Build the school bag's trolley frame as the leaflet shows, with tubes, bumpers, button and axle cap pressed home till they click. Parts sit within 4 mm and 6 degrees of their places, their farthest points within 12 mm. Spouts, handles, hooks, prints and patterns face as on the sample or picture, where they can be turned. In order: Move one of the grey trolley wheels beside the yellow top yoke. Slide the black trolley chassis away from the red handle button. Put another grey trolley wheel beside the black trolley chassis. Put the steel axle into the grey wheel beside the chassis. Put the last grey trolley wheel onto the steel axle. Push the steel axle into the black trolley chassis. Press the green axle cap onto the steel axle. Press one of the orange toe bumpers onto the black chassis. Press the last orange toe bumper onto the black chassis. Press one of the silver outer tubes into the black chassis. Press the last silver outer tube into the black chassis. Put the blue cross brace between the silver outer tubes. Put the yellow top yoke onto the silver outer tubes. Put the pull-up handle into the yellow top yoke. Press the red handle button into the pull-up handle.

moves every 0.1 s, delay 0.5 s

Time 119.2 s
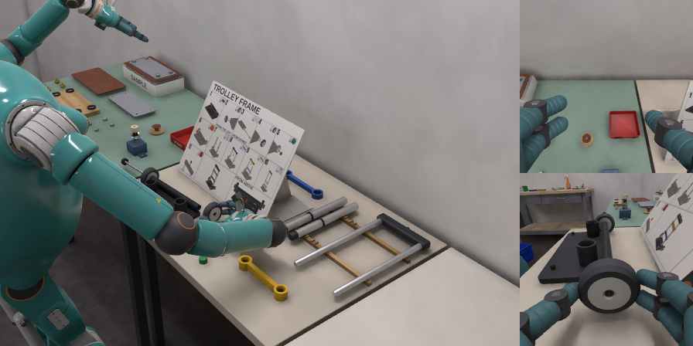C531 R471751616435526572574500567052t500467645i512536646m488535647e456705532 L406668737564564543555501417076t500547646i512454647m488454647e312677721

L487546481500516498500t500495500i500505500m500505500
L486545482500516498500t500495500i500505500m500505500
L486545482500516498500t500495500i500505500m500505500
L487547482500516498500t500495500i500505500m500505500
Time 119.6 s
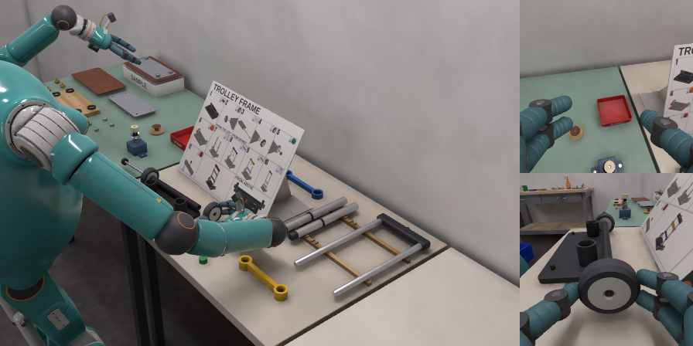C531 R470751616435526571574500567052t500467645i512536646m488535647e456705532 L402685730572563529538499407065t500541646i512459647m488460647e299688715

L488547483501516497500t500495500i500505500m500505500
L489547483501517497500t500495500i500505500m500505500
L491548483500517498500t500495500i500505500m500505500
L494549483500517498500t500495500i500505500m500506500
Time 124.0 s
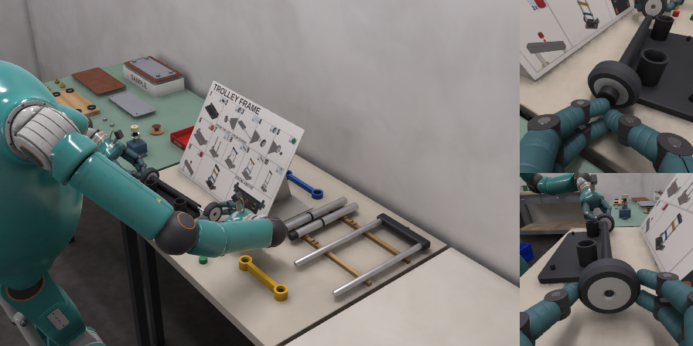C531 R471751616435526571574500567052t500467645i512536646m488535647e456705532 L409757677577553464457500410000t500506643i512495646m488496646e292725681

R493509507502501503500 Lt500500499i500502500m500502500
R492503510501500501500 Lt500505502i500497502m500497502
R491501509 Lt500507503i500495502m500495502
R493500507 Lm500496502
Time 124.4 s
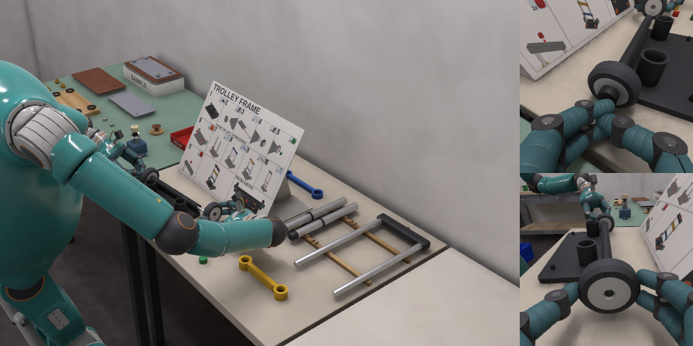C531 R470751616435526572574500567052t500467645i512536646m488535647e456705532 L409757677577553463457500410000t500499639i512500643m488500644e292725681

R495500506
R495500505
R496500503 Lt500497499i500503499m500503499
Lt500483491i500514493m500514492
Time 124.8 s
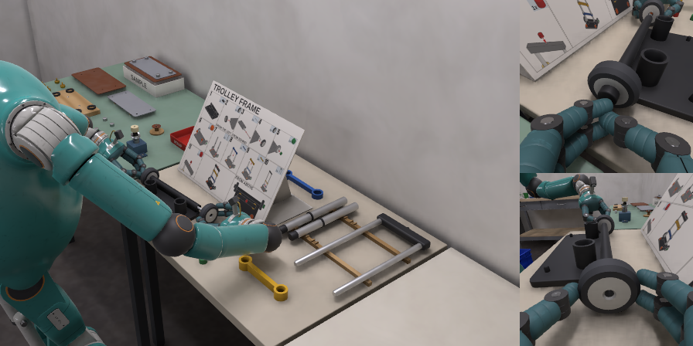C531 R467754619435521573574500567052t500467645i512536646m488535647e454708535 L409757677577553464457500410000t500502640i512498645m488498645e292725681

Lt500472482i500523487m500524486
Lt500474482i500522487m500523486
Lt500483489i500515492m500516491
R499500502 Lt500490494i500509496m500510495
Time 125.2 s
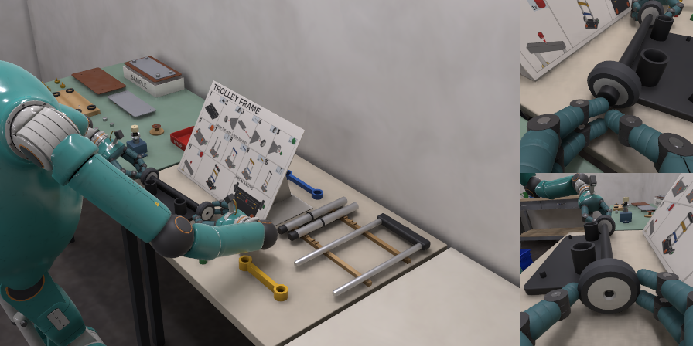C531 R465754621435521573574500567052t500467645i512536646m488535647e454709535 L409757677577553463457500410000t500507643i512494646m488495647e292725681

R497500504e501498500 Lt500496497i500504498m500505498
R496499505e501498500 Lt500502500i500499500m500500501
R496499505 Lt500507503i500495502m500495502
R495500505 L500500499t500507503i500495502
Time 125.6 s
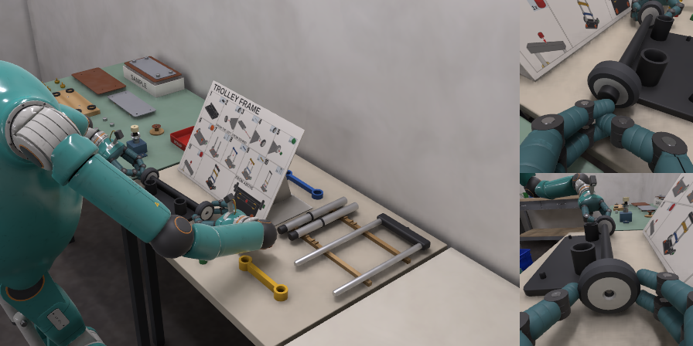C531 R465754622435521573574500567052t500467645i512536646m488535647e454709535 L409757677577553464457500410000t500499639i512500644m488500644e292725681

R495501505
R496500504 Lt500505502m500497501
hold
Lt500494497i500505498m500505498
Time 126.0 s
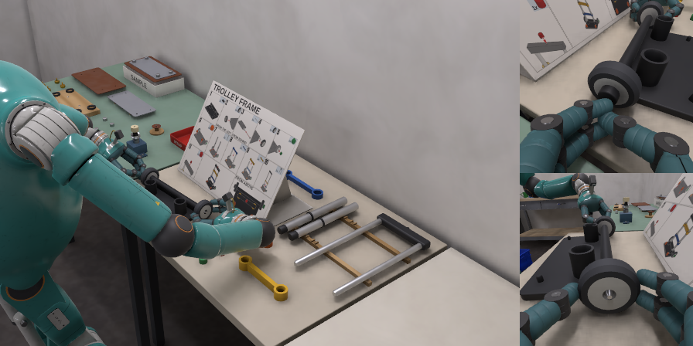C531 R463754623435522573574500567052t500467645i512536646m488535647e454708535 L409757677577553464457500410000t500501640i512498645m488499645e292724681

L500500500t500480489i500515492m500516491
Lt500471480i500525485m500525484
Rt500510498i500493499m500489498 Lt500475483i500522487m500522486
Rt500502500i500499500m500498500 Lt500484490i500515492m500516492
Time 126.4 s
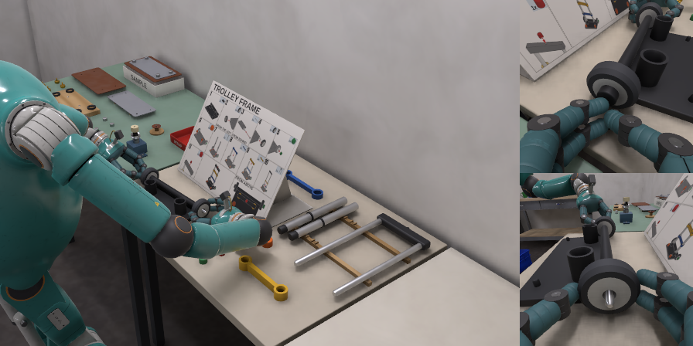C531 R462754625435522573574500567052t500467645i512536646m488535647e453709535 L409757677576553464457500410000t500507643i512494646m488495647e292725681

Rt500499500i500501500m500501500 Lt500491494i500509495m500510495
Rt500498500i500503500m500503500 Lt500497497i500504498m500505498
Rt500497500i500504500m500503500 Lt500502500i500500501m500501500
Rt500492500i500506500m500506500 Lt500508503i500495503m500496503
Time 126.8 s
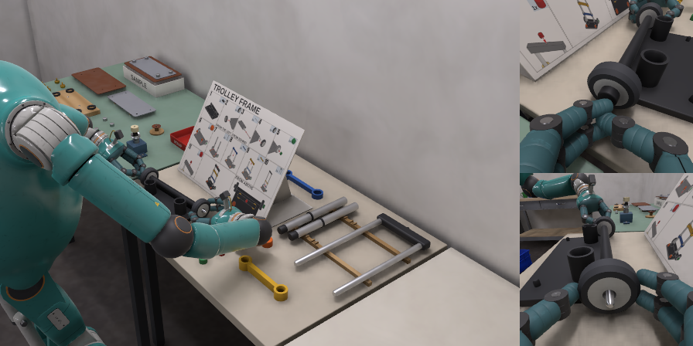C531 R462754625435522573574500567052t500467645i512536646m488535647e453709535 L409757677577553464457500410000t500498639i512499644m488500644e291724681

Rt500488500i500509500m500510500 Li500494503m500495503
Ri500506500m500507500 Lt500507503i500495502
Rt500494500
Lt500501500i500501499m500501499
Lt500485492i500513493m500513493
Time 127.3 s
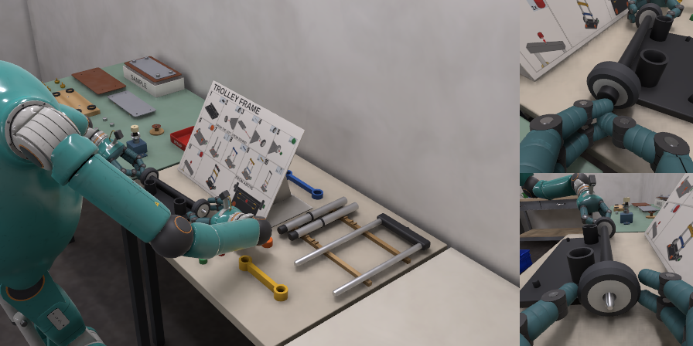C531 R461754625435521573574500567058t500464645i512540646m488539647e453709535 L409757677577553463457500410000t500500639i512498645m488499645e291724681

Lt500473483i500523487m500522486
Lt500473483i500522487m500523486
Lt500483489i500515492m500515491
R502500497 Lt500491494i500509496m500510495
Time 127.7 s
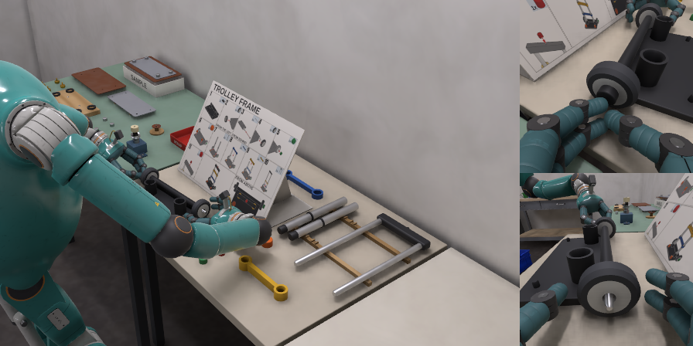C531 R461754625435521573574500567076t500453646i512546646m488546647e453709535 L409757677577553463457500410000t500507642i512493647m488495647e291725681

R508499491 Lt500497497i500504498m500505498
R514496486 Lt500502501i500499501m500500501
R517491483 Lt500507503i500495503m500496503
R517487481 Lt500507504i500494503m500495503
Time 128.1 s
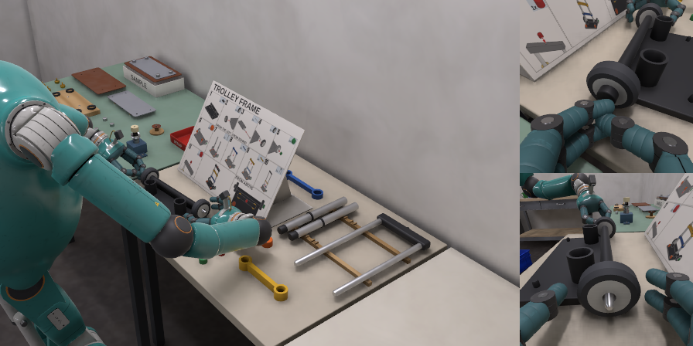C531 R461754625435521573574500567076t500453646i512546646m488546647e453709535 L409757677577553463457500410000t500498639i512499643m488500644e291725681

R515484482 Lt500507503
R512486487 Lm500497501
R506492494 Lt500500499i500501499m500501499
Lt500485492i500513493m500513493
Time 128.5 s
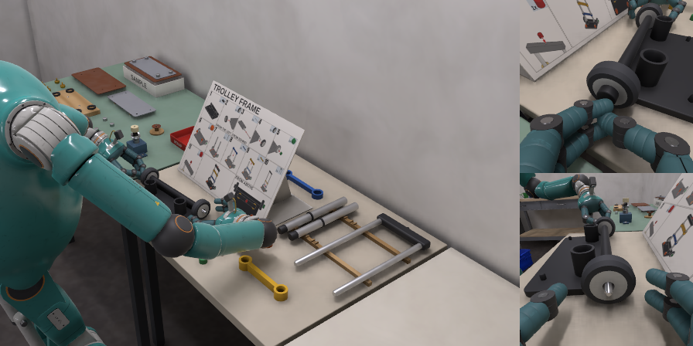C531 R466753621435521573574500567076t500453646i512546646m488546647e454708535 L409757677577553464457500410000t500501639i512498645m488499645e291725681

Lt500473483i500523487m500522486
Lt500474482i500522486m500523485
R500499496499500499500t500507500i500493500m500494500 Lt500483489i500515491m500516490
R501497487496500496500t500512500i500488500m500488500e503488482 Lt500491494i500509495m500510495
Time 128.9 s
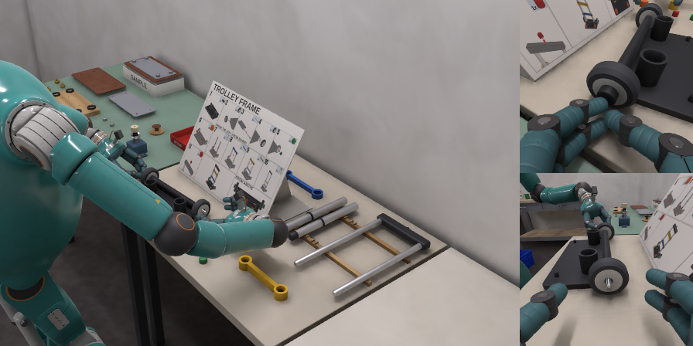C531 R472747614435522573574500567076t500453646i512546646m488546647e456704531 L409757677577553464457500410000t500507642i512493647m488495648e291724681

R501494478492500493500t500512500i500488500m500488500e503479471 Lt500496498i500504499m500505498
R501491472489500490500t500512500i500488500m500488500e502473464 Lt500502501i500499501m500500501
R500490469488500489500t500512500i500488500m500488500e500468463 Lt500508503i500495503m500496503
R499493472487500489500t500502500i500498500m500498500 Lt500508503i500495503m500495503
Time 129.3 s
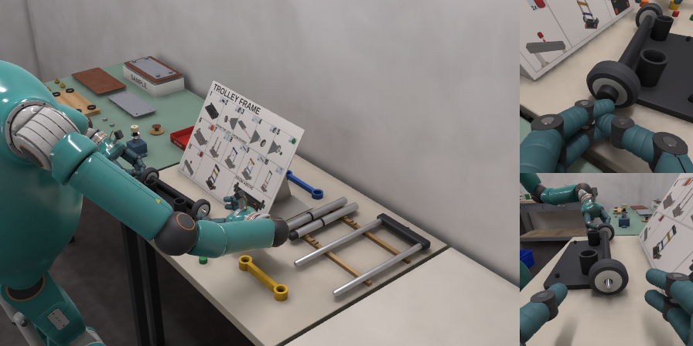C531 R472747614435522572574500567076t500453646i512546646m488546647e456704531 L409757677577553463457500410000t500498638i512500643m488500644e291725681

R498493478488500488500t500507498i500495499m500494499 Lm500496502
R494496485487500488500t500504500i500496500m500496500 Li500496501
R492497493487500488500t500506499i500496499m500495499 Lt500499500i500501499m500502499
R491499501487500488500t500500501i500500501m500499500 Lt500484492i500512493m500514492
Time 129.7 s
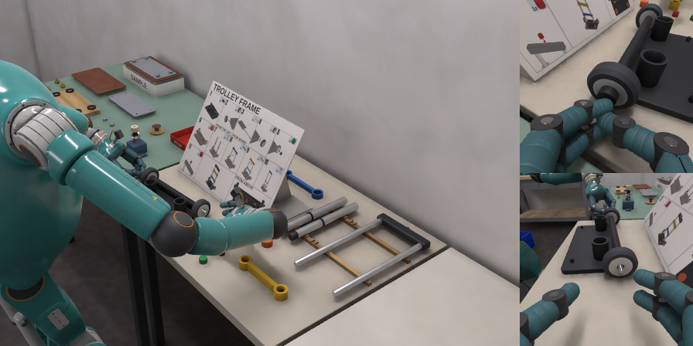C531 R472744604438539568574500567049t500467646i512533646m488533647e457696519 L409757677577553463457500410000t500500640i512498645m488499645e291725681

R490501506487500489500t500502500i500499500m500498500 Lt500473483i500522487m500523485
R488501508487500489500t500507498i500494499m500494499 Lt500473482i500522486m500523485
R487502509487500488500t500501500i500499500m500499500 Lt500483489i500515492m500516491
R488502509488500488500t500498500i500499500 Lt500490494i500509496m500510495
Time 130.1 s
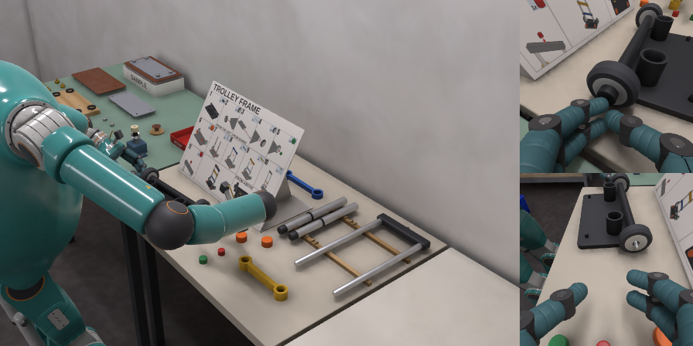C531 R470742595448562558574500567036t500474645i512527646m488526647e458682507 L409757677577553463457500410000t500507642i512493647m488495648e291724681

R488502510488500488500t500496501 Lt500496497i500504498m500505498
R488502509487500488500 Lt500502500i500500501m500501500
R489501506487500489500 Lt500508503i500495503m500496503
R492499500487500489500 Lt500508503m500496502
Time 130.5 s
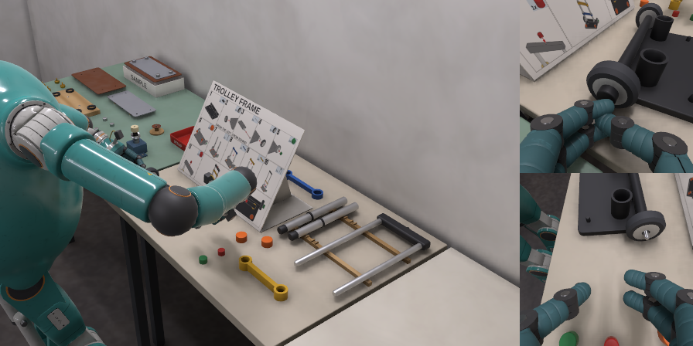C531 R465743597460581544574500567028t500478644i512524646m488523646e460673507 L409757677577553463457500410000t500498639i512499643m488500644e291725681

R496496492487500488500 Li500496502m500496502
R500492482487500488500
R504490473487500488500 Lt500499500i500501499m500501500
R508487466487500488500e500480493 Lt500485492i500512493m500513493
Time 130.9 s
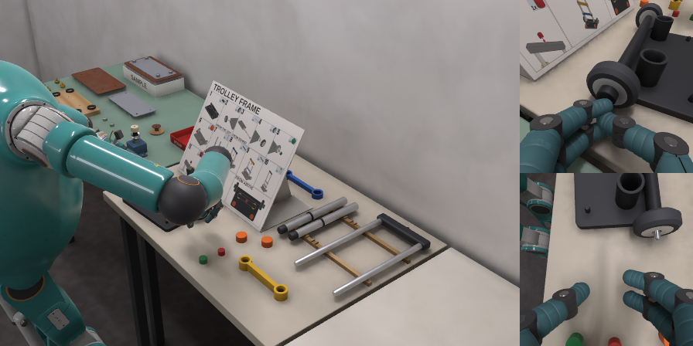C531 R460745600476593527574500567032t500475645i512524646m488524646e464671513 L409757677577553464457500410000t500500639i512497645m488499645e291725681

R509487464488501490500e498478490 Lt500473483i500522487m500523486
R507489469490501492500 Lt500474482i500522486m500523485
R505492478493500494500 Lt500483489i500515491m500516490
R503496490 Lt500491494i500509496m500510495
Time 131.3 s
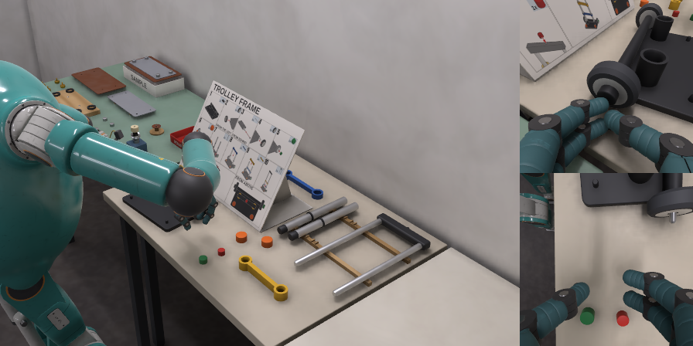C531 R459742594493599507574500568032t500475645i512524646m488524646e467670518 L409757677577553464457500410000t500507642i512494647m488495647e291724681

Lt500496498i500504499m500505498
Lt500502501i500499501m500500501
Lt500507503i500495503m500496503
R500505500 Lt500508502i500495502m500495502
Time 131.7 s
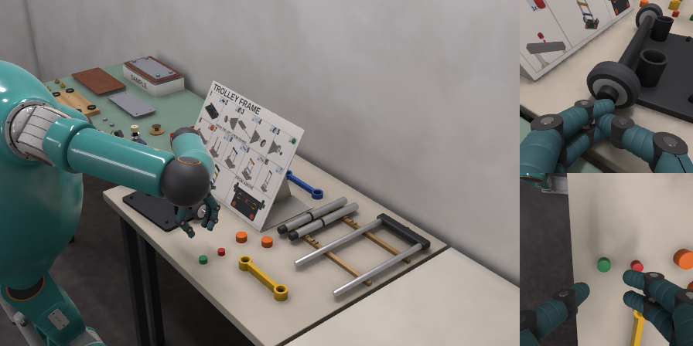C531 R463737580508599491574500567032t500475645i512524646m488524646e466662514 L409757677577553464457500410000t500498639i512499643m488500644e291724681

R500517500
R500528500 Lt500506502m500497501
R500534499 Lt500499500i500501499m500501499
R500534499 Lt500485493i500513494m500513494
R500527500 Lt500507503i500500501m500499501
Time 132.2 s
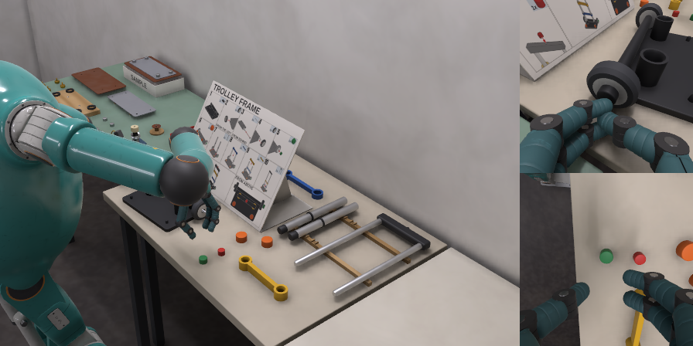C531 R463737578509599490574500568032t500475645i512524646m488524646e465660513 L409757677577553463457500410000t500501640i512497645m488498646e291724681

R499521500 Lt500507504i500499502
R499516500 Lt500507504
R500512499 Lt500503502
R500506500 Lt500500501
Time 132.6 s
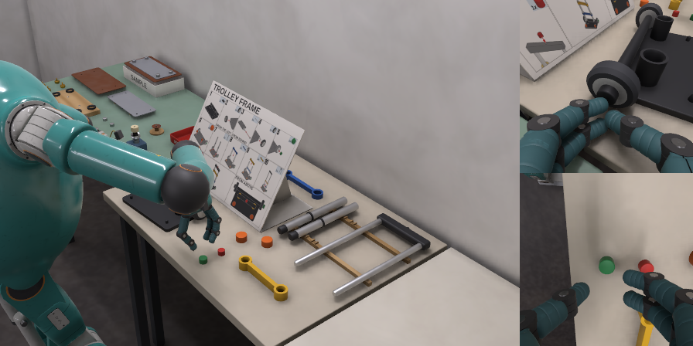C531 R463748578509599490574500567032t500475645i512524646m488524646e465667514 L409757677576553463457500410000t500507642i512494646m488495647e291724681

Ri500501501 Lt500499500m500500499
Lt500498500m500501499
Ri500502502 Lt500497500i500501499
hold
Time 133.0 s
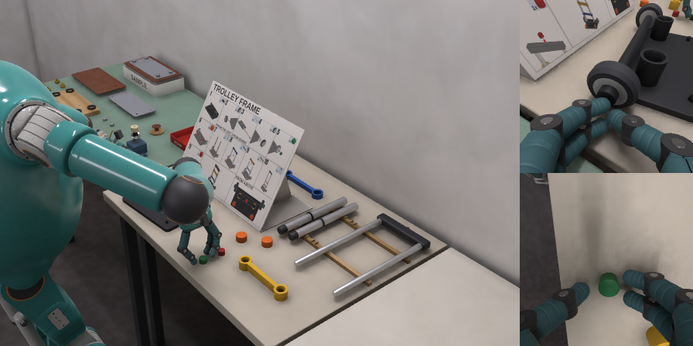C531 R463758578509599490574500567032t500475645i512524646m488524646e465673515 L409757677577553464457500410000t500510644i512495647m488495648e291724681

Rt500503501i500499502m500497501 Lt500497501
R500502500t500507500i500495501m500494500 Lt500498499i500504498m500504498
Rt500506499i500497500m500496499 Lt500485492i500514494m500515493
R500502500t500512496i500491498m500491497 Lt500473482i500523487m500523486
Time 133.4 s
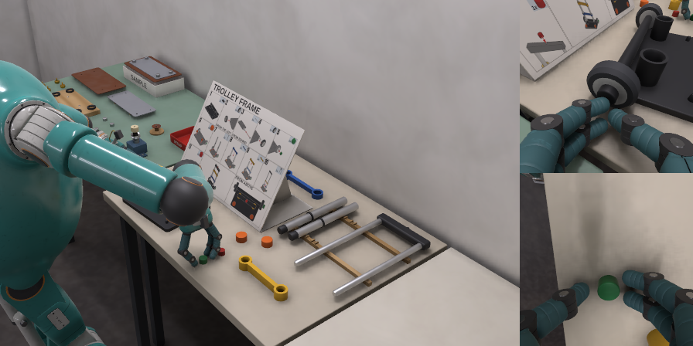C531 R463758578509599490574500567032t500475645i512523646m488524646e465674515 L409757677577553464457500410000t500510645i512495647m488495647e291724681

Rt500515494i500487496m500488496 Lt500472481i500524486m500524486
Rt500512495m500490497 Lt500480486i500517490m500517490
Rt500509497i500492498m500491498 Lt500488492i500511494m500510494
Rm500491498 Lt500495496i500506497m500505497
Lt500500499i500501500m500501500
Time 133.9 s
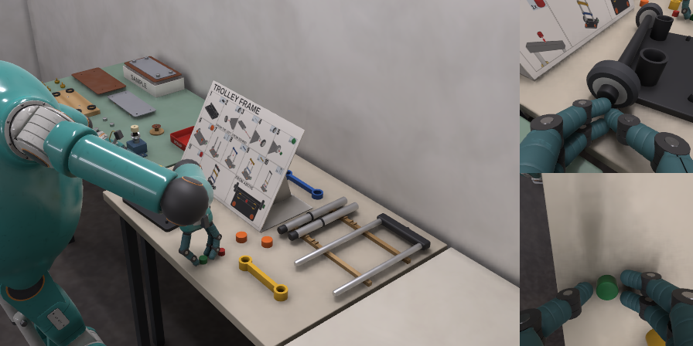C531 R464758578510599491574499567024t500479645i512521646m488520646e465674515 L409757677576553463457500410000t500506644i512497646m488498646e291724681

Rt500510497i500493499m500490497 Lt500506502i500496502m500496502
hold
Lt500504501
Rt500511496i500492498m500490497 Li500497501m500497501
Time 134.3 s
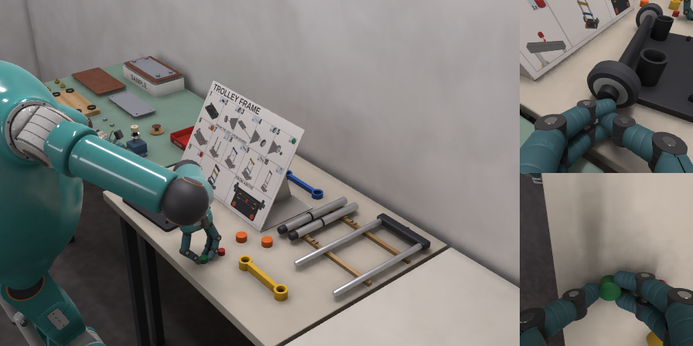C531 R464759578509599490574500567013t500486643i512515645m488516645e465674516 L409757677577553464457500410000t500501642i512501644m488501644e291724681

R500500499
R500492499
R501484502t500509496i500493498
R502478511503500503500t500507497i500495498m500492497 Lt500495498i500503499m500504498
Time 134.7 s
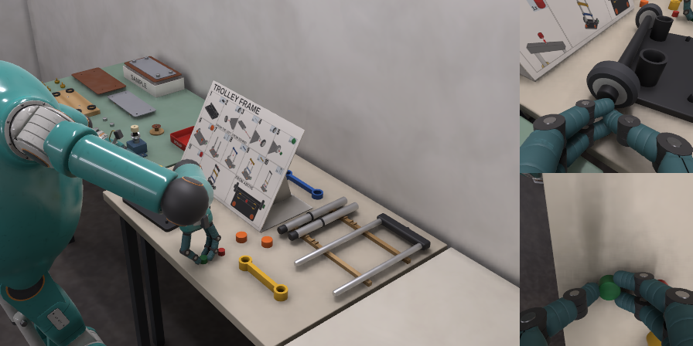C531 R464758578509599490574500567012t500486644i512515645m488515646e465674516 L409757677577553463457500410000t500506643i512499645m488498646e291724681

R502477519506500506500 Lt500483490i500513493m500515492
R502477531509500509500 Lt500472481i500522486m500524485
R502479539512500512500 Lt500478486i500518489m500519489
R502481543514499513500 Lt500487492i500512493m500512493
R503482542514499512500 Lt500495497i500506497m500506497
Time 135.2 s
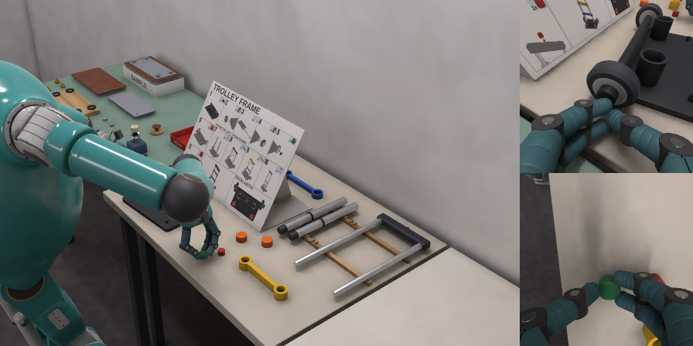C531 R464754579509599491574500568012t500486644i512515646m488515646e465672515 L409757677577553464457500410000t500508643i512497646m488496646e291724681

R504483541514500512500 Lt500501500i500501500m500501500
R505484538513500513500 Lt500506502i500496502m500496502
R508488533513500513500 Lt500508503i500495503m500495502
R511491529514500512500
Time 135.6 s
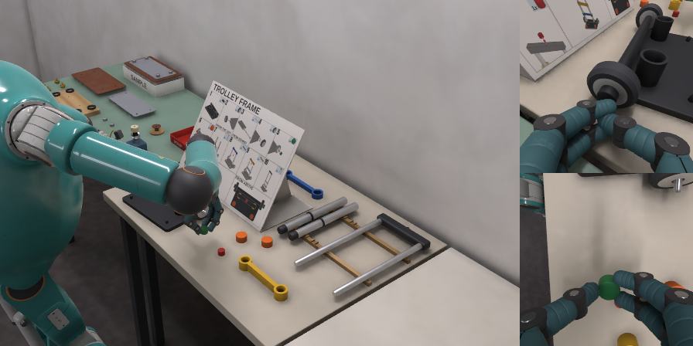C531 R464744594493600506574501568013t500485644i512515646m488515646e467669518 L409757677577553464457500410000t500501640i512501643m488502644e291724681

R513495524514500512500 Li500496502
R515498520514500513500 Lm500498501
R514503514514500513500 Lt500489495i500508496m500509496
R512506509513500512500 Lt500476486i500519489m500519489
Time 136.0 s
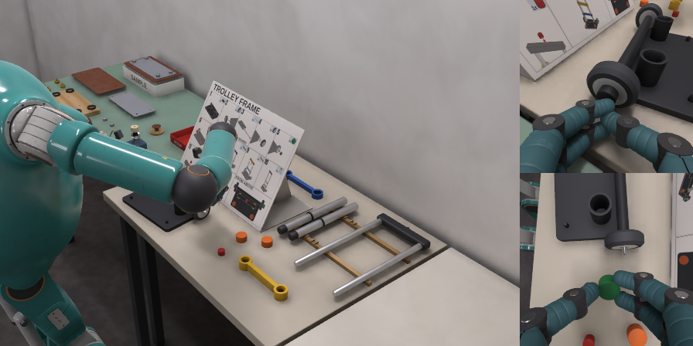C531 R465736612475593526573501568013t500485644i512515646m488515646e469672524 L409757677577553463457500410000t500504640i512499645m488499645e291724681

R509510503513500512500 Lt500470480i500525484m500524484
R506513497514500512500 Lt500479487i500518489m500518489
R502517491514500513500e489523499 Lt500489493i500511494m500511494
R500519487513500513500 Lt500495497i500505498m500506498
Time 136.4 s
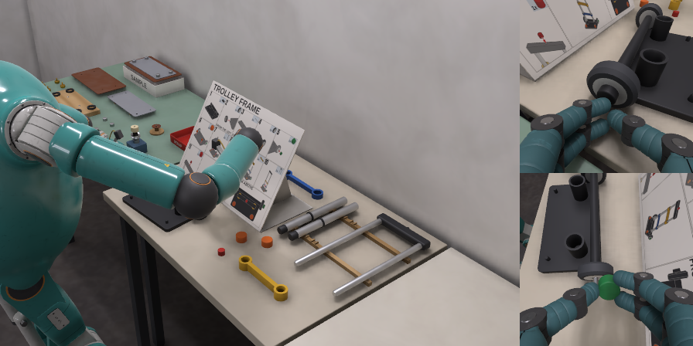C531 R471734623458579545573501568013t500485644i512515646m488515646e468679529 L409757677577553464457500410000t500510643i512496646m488496646e291724681

R498521485513500512500 Lt500501500i500501500m500501500
R497523484513499512500 Lt500506502i500496502m500497502
R497523485513499512500 Lt500508504i500494503m500495503
R497521486513500512500 Lt500508503
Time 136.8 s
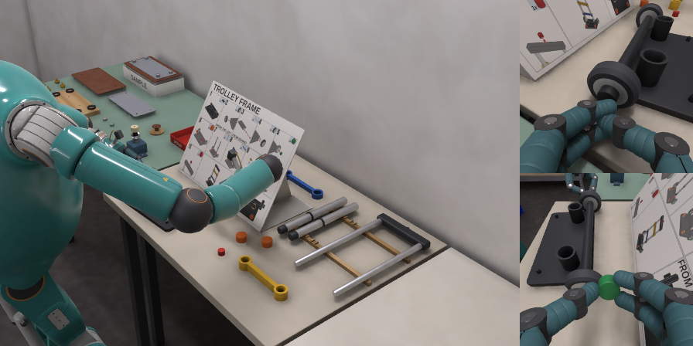C531 R475738624445558559573500568013t500485644i512515646m488515646e465689531 L409757677577553464457500410000t500500639i512502643m488502643e291724681

R497518488511500511500 Lm500496502
R498514490508500508500
R499507495504500504500 Lt500496499i500503499m500504498
Lt500482490i500514492m500515491
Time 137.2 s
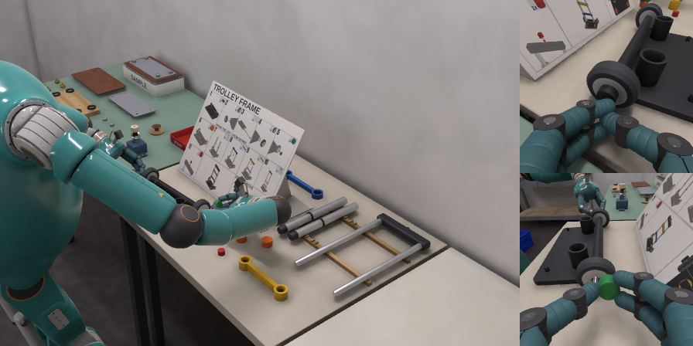C531 R474747617436534569573500568013t500485644i512515646m488515646e459700532 L409757677577553463457500410000t500503640i512500645m488500645e291724681

R500500500500499500500 Lt500471482i500524485m500524485
Lt500475484i500521487m500521487
Lt500485491i500514492m500514492
Lt500492495i500508496m500508496
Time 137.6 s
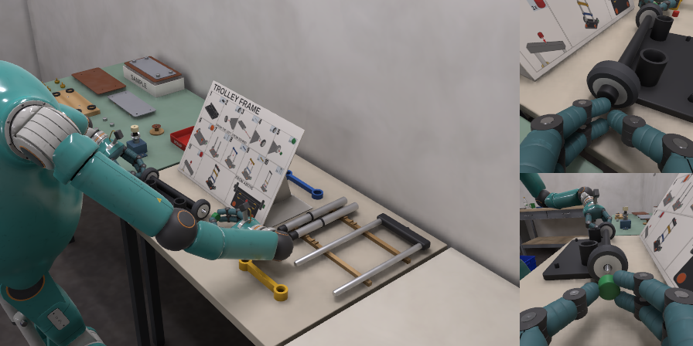C531 R473753612433514573574500568013t500485644i512515646m488515646e455708540 L409757677577553464457500410000t500510642i512496647m488496647e291724681

R496501504 L500500501t500498499i500504499m500503499
R490503511500501499500 L499501502t500503501i500499501m500499501
R487504515 L499501502500499500500t500508504i500494503m500494503
R488502514i500496499 L501501501500498500500t500508503
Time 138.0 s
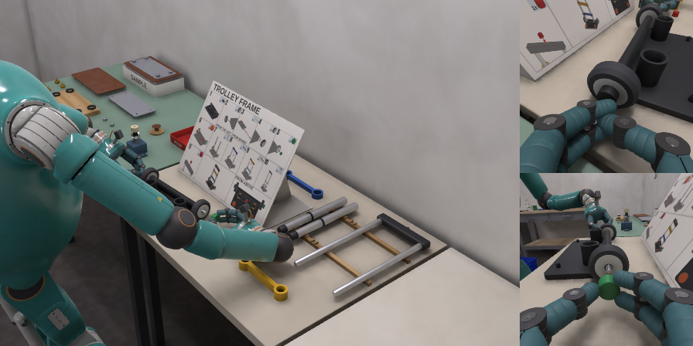C531 R473753612432513572573500568013t500485644i512515646m488515646e455708542 L409757677577553464457500410000t500500639i512501643m488502644e291724681

R490500511 L503500499
R493500508 L503500497
R495500506 L502500498t500495497i500505497m500505497
R496500505 Lt500481490i500516491m500516491
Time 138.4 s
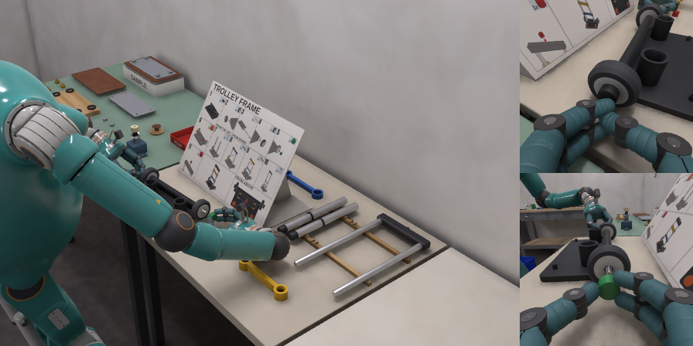C531 R470754615433514573573500568013t500485644i512515646m488515646e454709541 L409757677577553464457500410000t500503640i512499645m488500645e291724681

R497500503 Lt500470481i500525484m500525484
Rt500509497i500494499m500491497 Lt500477485i500522487m500520487
Rt500511496i500493498m500490496 Lt500487492i500515492m500513492
Rt500512495i500492497m500488495 Lt500494496i500509496m500508496
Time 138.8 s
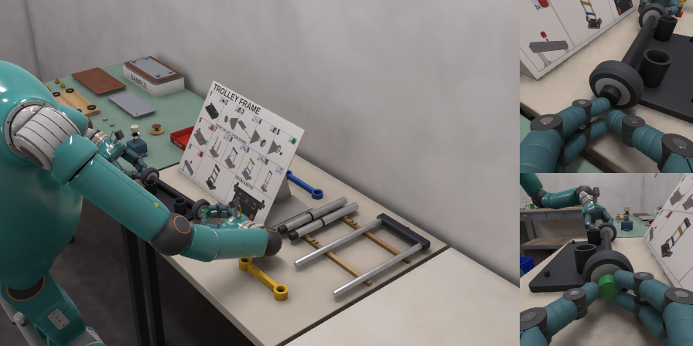C531 R466754620433514573573500568013t500485644i512515646m488515646e452711540 L410757677577553465459500409000t500509643i512495647m488495647e292725681

R498500502t500511495m500489496 Lt500499499i500504499m500503499
Rt500505498i500497499m500495498 Lt500505502i500500501m500498502
Rt500499500i500501500m500501500 Lt500509504i500496503m500494503
Rt500498500i500502500m500502500
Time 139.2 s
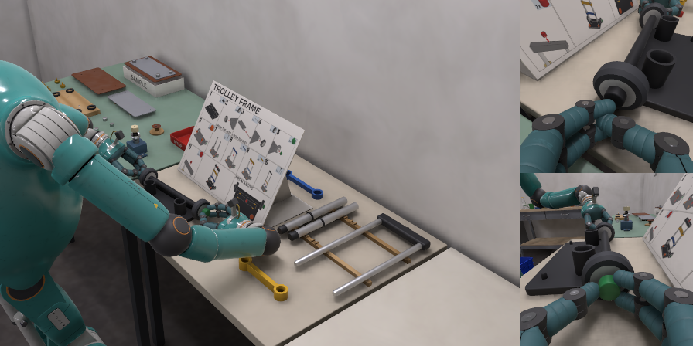C531 R466754621433514573574500568012t500486644i512515646m488515646e452712540 L410757677577553465459500409000t500499638i512500643m488501643e292725681

Rt500497500i500503500m500503500 Lt500507503i500496502
Rt500497500i500504500m500504500
Rm500503500 Lm500499500
Rt500498500i500504501m500501500 Lt500487494i500509496m500511495
Rt500498500 L501500499t500475485i500519489m500521488
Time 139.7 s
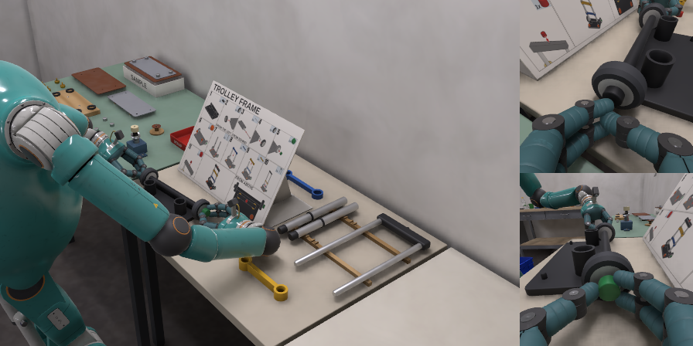C531 R466754621433514573574500568014t500485644i512515646m488516646e452712540 L410757677577553465459500409000t500503640i512499645m488499645e292725681

Ri500503501 Lt500471481i500524485m500525485
Ri500503501 Lt500482488i500518489m500517489
R504500497i500503501 Lt500490494i500511494m500511494
R510500492i500503501 Lt500496497i500506497m500505497
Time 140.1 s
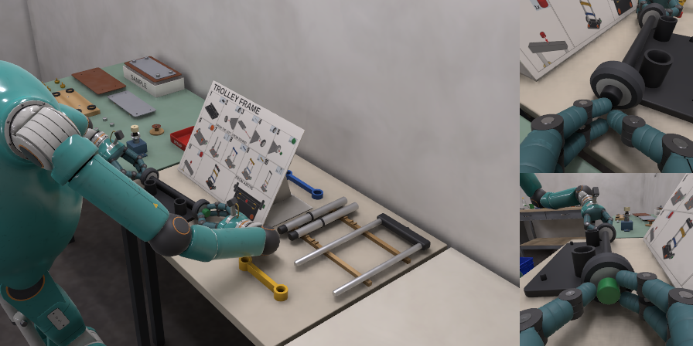C531 R465754621433514573573500568020t500482644i512518645m488520646e452712540 L410757677577553465459500409000t500509642i512497646m488495647e292725680

R513500494500502500500m500501500 Lt500502500i500501500m500501500
R513500503500504500500t500499501m500501501 Lt500507503i500496502m500496502
R510500509500504499500t500498501 Lt500509504i500495503m500495503
R505500510t500498501m500501501
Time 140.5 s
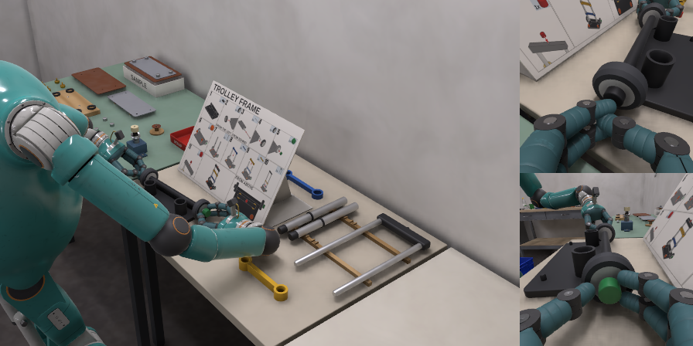C531 R466754621433514573573500568022t500480644i512519646m488519646e452712540 L410757677577553465459500409000t500500639i512501644m488502643e292725680

R501500508500502500500t500499501 Lt500507503i500496502m500496502
Li500496502
Lt500495497i500502499m500505497
Lt500481489i500513493m500516491
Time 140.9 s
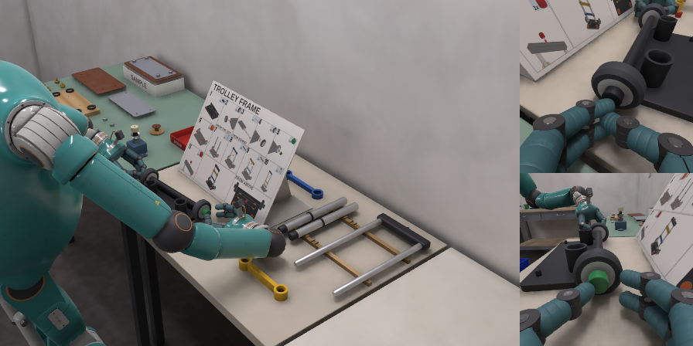C531 R471754620436514575576500565024t500479644i512521647m488520646e453711542 L410757677577553465459500409000t500503639i512499645m488499645e292725680

Lt500470481i500522486m500525484
R497500505e502499499 L503500498t500475484m500521487
R495500507 L504500495t500485491i500514492m500514492
R492500509 L506499493t500492495i500509496m500509496
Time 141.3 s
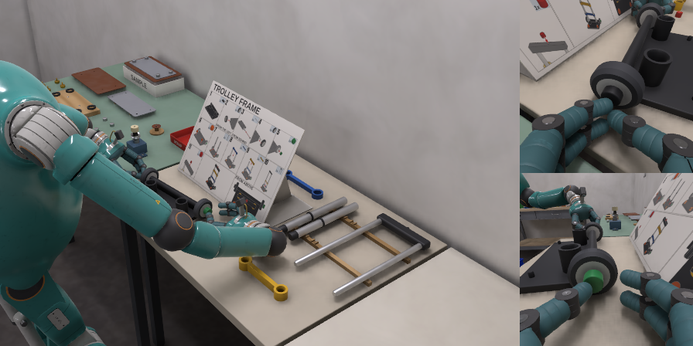C531 R472754622437514577577499564026t500478645i512521647m488521647e453711543 L409757677577553465459500409000t500510642i512498646m488496647e292725680

R490500511 L508499490t500498498i500504499m500504498
R490500512t500496503 L509499489t500503501i500499502m500499501
R492500510t500494503 Lt500509504i500495504m500495503
Rt500494503 Lt500509504i500494505m500494503
